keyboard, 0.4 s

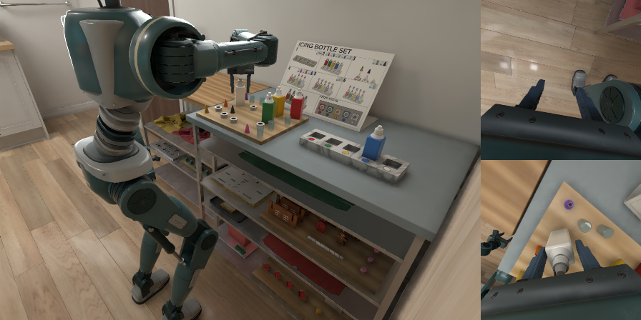R 4 365 1165, 0 100 0, 100 0 6, 56. L -450 847 1082, -1 100 -1, 71 0 -71, 61. Base. Camera 1309, 1 53 85, 100 -1 0

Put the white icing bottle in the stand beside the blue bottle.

R> f3 x21
